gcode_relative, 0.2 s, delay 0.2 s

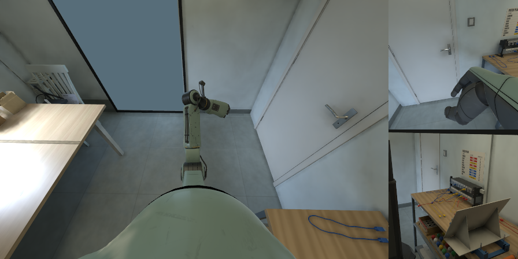R 731 -137 203, 60 -25 -76, -37 -93 1, 16, tips 19 31 148, 20 81 150, 8 53 90, -14 49 79. Base. Head 2 51. Camera 111 3 768, 63 3 -78, 4 -100 0

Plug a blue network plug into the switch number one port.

G91 G1 X0.0 Y0.0 Z0.0 A0.0 B0.0 C0.0 S16.9
M100 (base) -0.6 0.0 -2.2
